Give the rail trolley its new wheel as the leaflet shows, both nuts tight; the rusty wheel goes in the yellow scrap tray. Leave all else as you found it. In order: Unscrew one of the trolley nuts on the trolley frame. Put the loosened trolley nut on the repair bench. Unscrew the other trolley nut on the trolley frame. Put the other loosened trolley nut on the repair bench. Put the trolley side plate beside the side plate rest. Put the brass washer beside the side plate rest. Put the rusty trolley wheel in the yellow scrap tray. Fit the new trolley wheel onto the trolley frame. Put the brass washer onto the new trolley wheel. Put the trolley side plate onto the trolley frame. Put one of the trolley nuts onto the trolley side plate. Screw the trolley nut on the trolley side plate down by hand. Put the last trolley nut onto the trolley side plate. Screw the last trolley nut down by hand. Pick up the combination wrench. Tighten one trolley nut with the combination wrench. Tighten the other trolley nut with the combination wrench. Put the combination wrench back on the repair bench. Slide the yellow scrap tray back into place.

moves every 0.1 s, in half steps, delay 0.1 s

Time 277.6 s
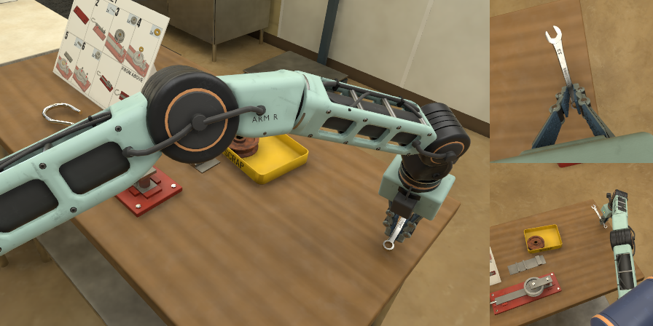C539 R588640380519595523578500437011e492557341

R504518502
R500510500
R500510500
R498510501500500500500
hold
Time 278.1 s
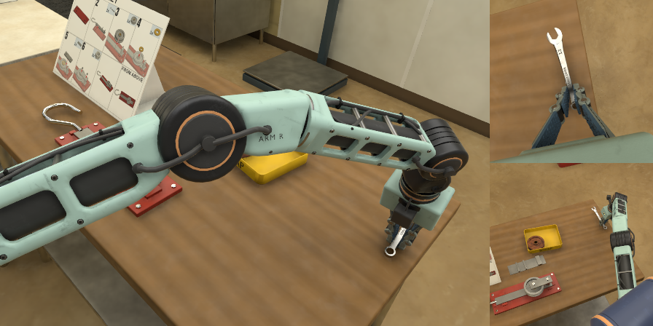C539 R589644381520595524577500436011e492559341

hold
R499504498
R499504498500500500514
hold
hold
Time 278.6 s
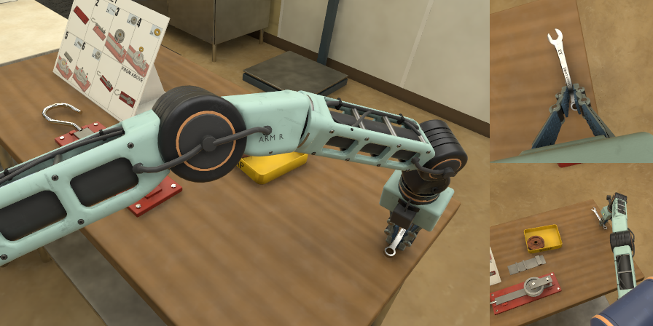C539 R589644381520595524577500436016e492559341

hold
R500502500
R500482500
R498458501500500500511
R492434509502500499500
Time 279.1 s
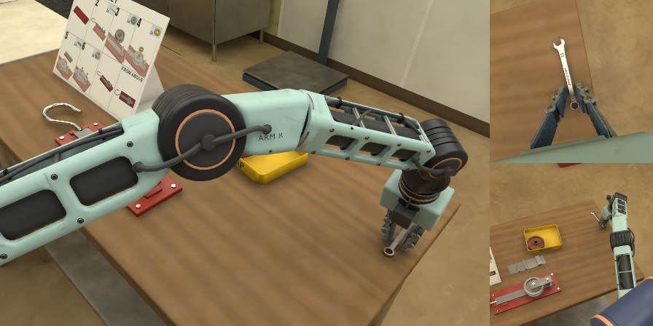C539 R589643380520595523577500436025e492558341

R483430519502502496500
R465450543507504492500
R443478565509508488500
R430494578513510486500
R424498581514510485500
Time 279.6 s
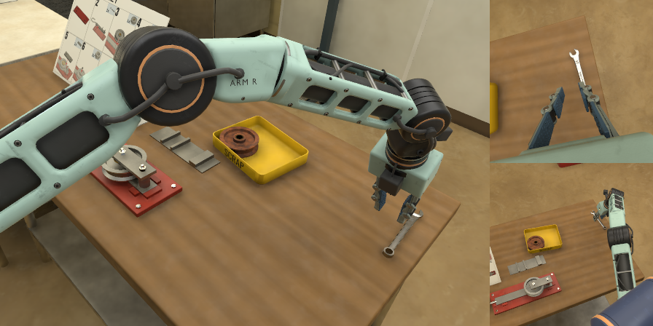C539 R579629392528592529574498432036e477537347

R426500580513510486500
R427500582513510486500
R425500583514508485500
R424498581514508485500
R427500582514510485500
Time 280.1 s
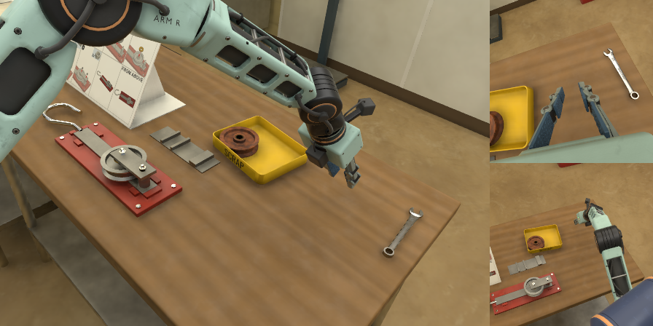C539 R561629412543583537568498426036e463527353

R427502582515510486500
R433506576515508486500
R444508563514506487500
R466508536
hold
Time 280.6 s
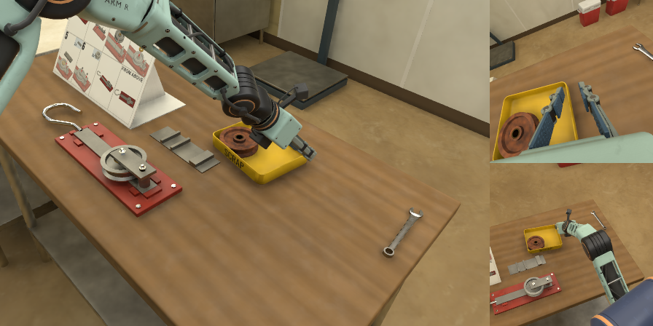C539 R542630434557570543561500421036e450525361

R502500499500500500500
hold
R501502502500500500493
R503510501
R504522502500498500500
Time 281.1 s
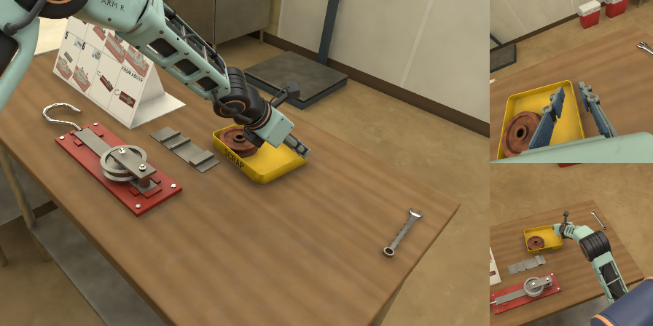C539 R542630434557570543561500420029e451526361

R507532505
R507538505
R505534504501498502500
R503524501
R502516499
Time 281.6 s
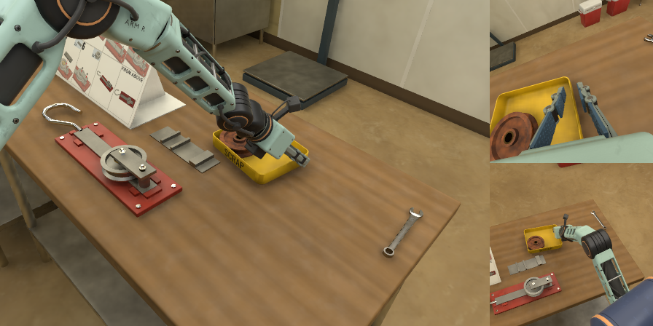C539 R543639435556570544562500421029e459530360

R498510501
hold
hold
hold
R498500501500500500470
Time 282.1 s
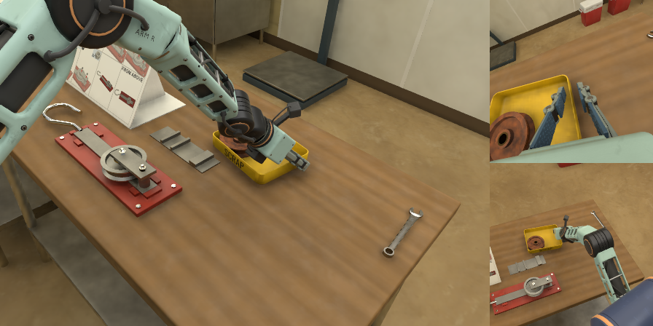C539 R543641435556570544562500421029e460531360

hold
R500500500
hold
hold
hold
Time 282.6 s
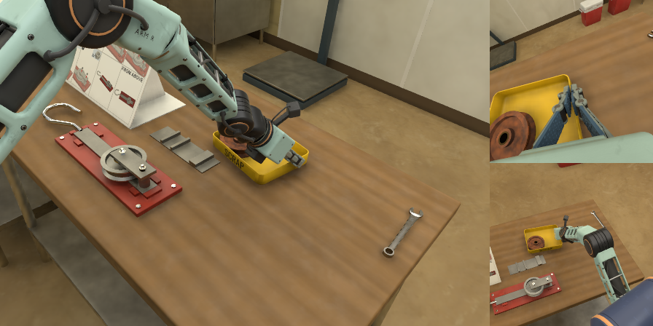C539 R543641435556570544562500422002e460531360

hold
hold
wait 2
R506500499
R511500498
R520500495500498500500
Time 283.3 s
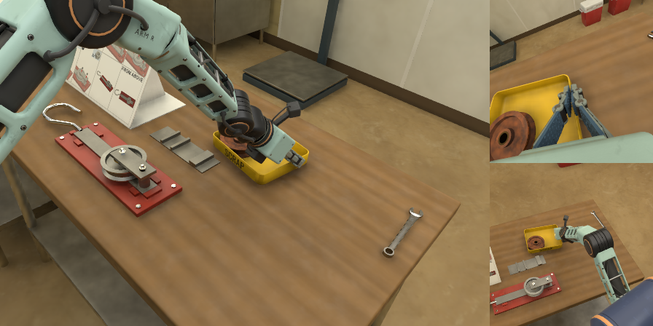C539 R543641435556570544562500422002e460531360

R527500491502496499500
R539498487502496499500
R546498487502494499500
R554498485502494499500
R559498482502494499500
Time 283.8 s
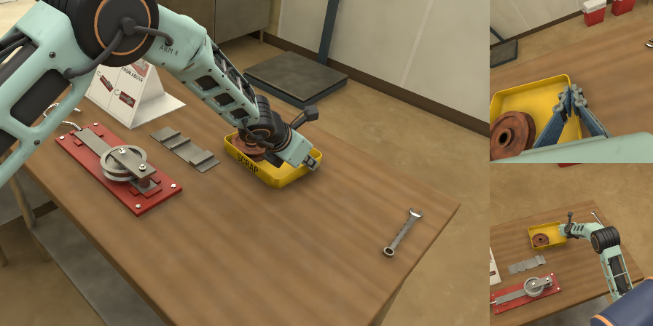C539 R554641432554570547566500425002e470534354

R561498481502494499500
R561496481502494499500
R562496483502492499500
R560496484502492499500
R554496482502494499500
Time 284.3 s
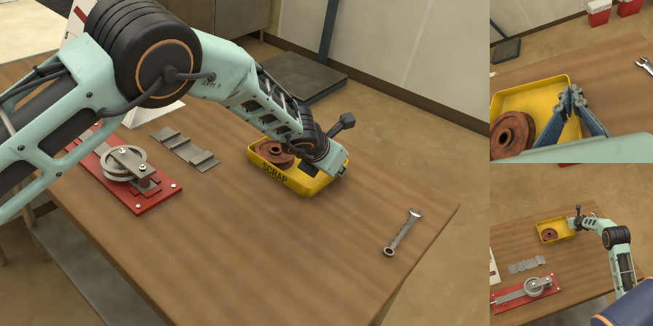C539 R570641427550570551571499430002e481541345

R548496484502496499500
R538496490502496499500
R530496492e523518480
R521496492502498499500e517512481
R513496495
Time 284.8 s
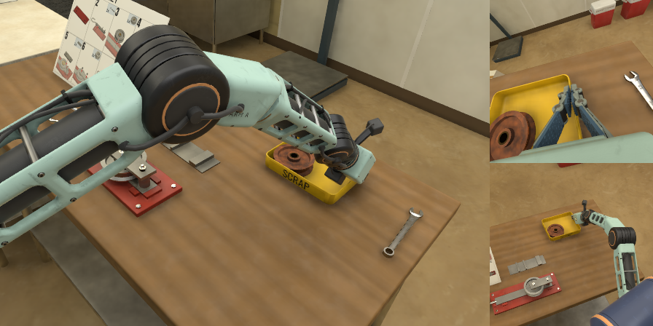C539 R580641424548570552574499433002e487546341

R504496500
hold
hold
hold
R500496500502500499524
hold
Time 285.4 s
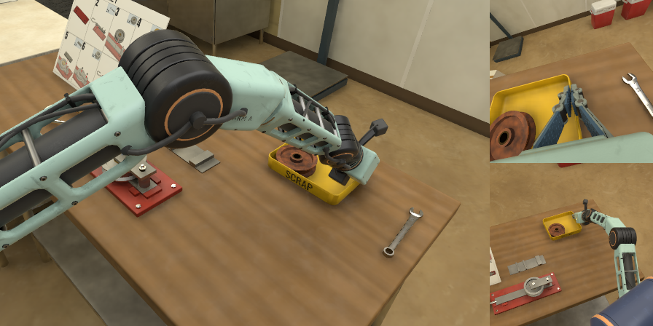C539 R580640424549570553574499433007e487546341

hold
R498506501
hold
hold
R500492500
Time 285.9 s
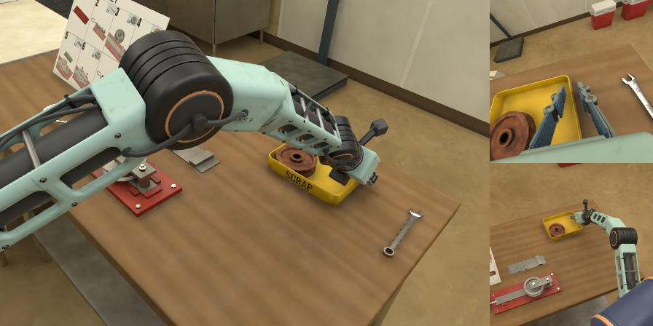C539 R580641424549569553574499433030e488546340

R500480500
R494464497500498500540
R486448492500496500540
R475438480500494500540
R460434470501490502536
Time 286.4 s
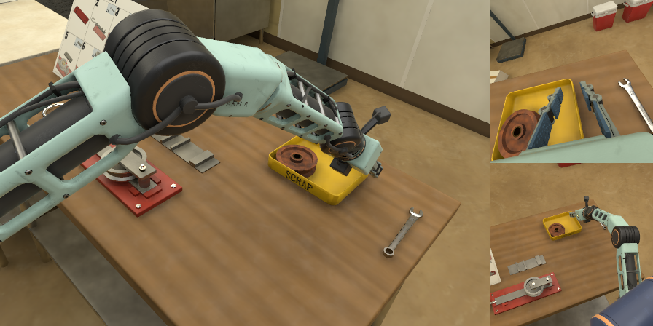C539 R577630422547569554576499435056e484537337

R450436462499486503500
R444434456498484501500
R440434456500482500500
R440434456501482502500
R447442461501484502500
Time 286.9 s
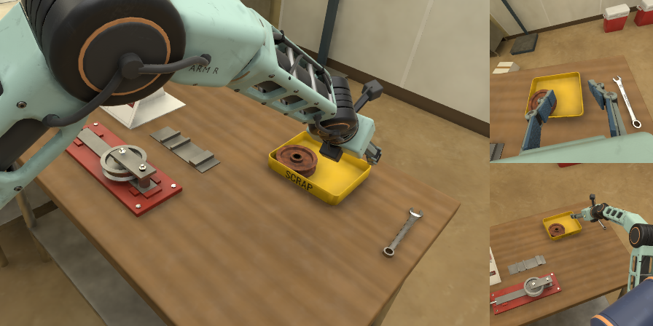C539 R563614411540569560583499445079e479523322

R461458472500488500500e478470455
R478478485498492501500e488484472
R490492494e497496490
Re501500497
hold
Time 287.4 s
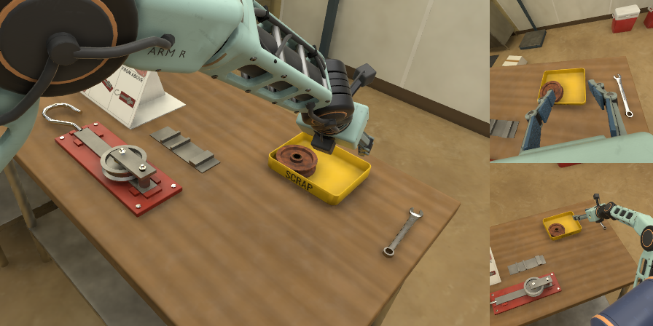C539 R556606406535570562587500451079e473515312

hold
hold
hold
hold
hold
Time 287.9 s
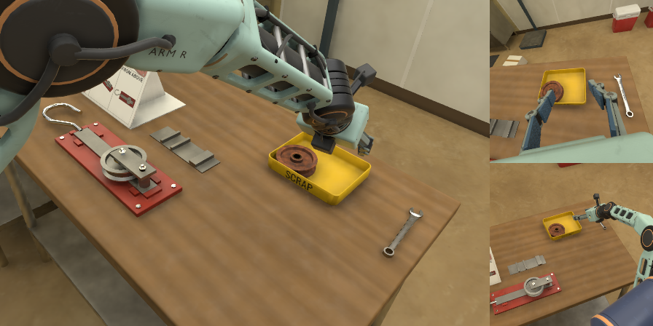C539 R556606406535570562587500451079e473515311

hold
hold
hold
hold
hold
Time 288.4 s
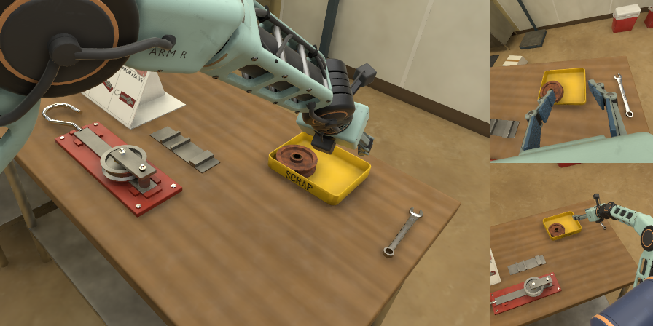C539 R556606406535570562587500451079e473515311

done
